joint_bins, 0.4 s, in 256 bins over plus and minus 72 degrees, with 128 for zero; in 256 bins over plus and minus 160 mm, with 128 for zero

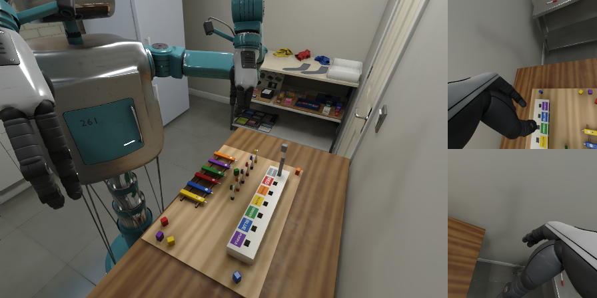R joints 106 12 -54 67 55 -106 42, 565 -101 554, 0 0 -100, 100 0 0, 96, tips 15 -12 123, 21 106 124, 4 106 125. L joints 85 51 -40 103 88 -110 28, 428 269 464, -24 -1 -97, -90 37 22, 17, tips 15 -24 124, 15 -70 125, 6 -44 75. Torso joints 443. Base. Camera 840 -67 732, -64 47 -61, 58 82 3

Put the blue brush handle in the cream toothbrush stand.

128 128 128 128 128 128 128 255 128 128 128 128 128 128 128 128 128 95 126 144 130 135 133 108 45 128 128 128 128 128 128 128 128 128 127 128 128 128
